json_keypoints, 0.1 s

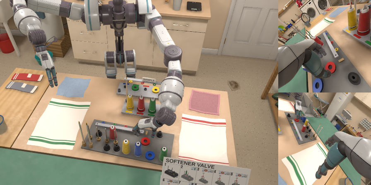R 522 -447 337, 0 0 -100, 96 26 0, 119, tips 21 -14 152, 30 130 154, 6 130 155. L 840 98 90, 0 0 -100, 35 94 0, 69, tips 21 -13 154, 34 -103 154, 9 -102 155. Base. Camera 1786 -71 1372, -71 9 -69, 12 99 1
{"right": {"points": [521.6, -447.9, 456.6, 454.8, -465.6, 336.3, 588.9, -429.1, 336.8], "thumb": [21.3, -13.6, 151.9], "index": [29.9, 129.6, 153.6], "middle": [5.7, 130.3, 154.5]}, "left": {"points": [840.0, 98.0, 210.3, 855.2, 140.1, 90.5, 824.5, 56.8, 90.2], "thumb": [21.3, -13.4, 153.6], "index": [33.7, -102.6, 154.5], "middle": [9.3, -102.5, 154.7]}, "base": [0.0, 0.0, 0.000]}

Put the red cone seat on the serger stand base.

{"right": {"points": [521.4, -447.9, 456.7, 454.6, -465.6, 336.5, 588.7, -429.0, 337.0], "thumb": [21.2, -13.5, 151.9]}, "left": {"points": [840.3, 98.6, 198.8, 855.6, 140.8, 79.0, 824.8, 57.3, 78.7], "thumb": [21.4, -12.6, 153.6], "index": [33.7, -102.9, 154.5], "middle": [9.3, -102.7, 154.7]}, "base": [-0.1, 0.0, 0.000]}
